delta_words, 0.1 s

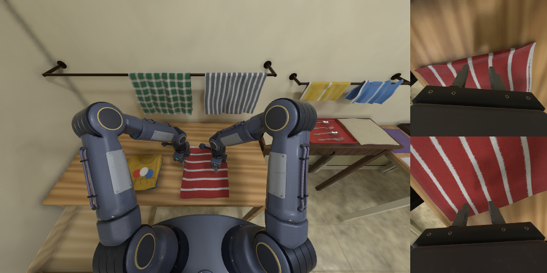R 69 693 379, 3 100 -3, 31 2 95, 42. L -122 700 423, 4 100 1, 30 -2 95, 44. Base. Head 0 49. Camera 1596, 0 75 66, 100 0 0

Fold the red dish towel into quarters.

R right 19 down 9 away 15 tipaway 1 ccw 7 tipleft 1 open 3 L right 1 down 8 near 11 tipnear 1 ccw 7 tipleft 1 open 1 E499500
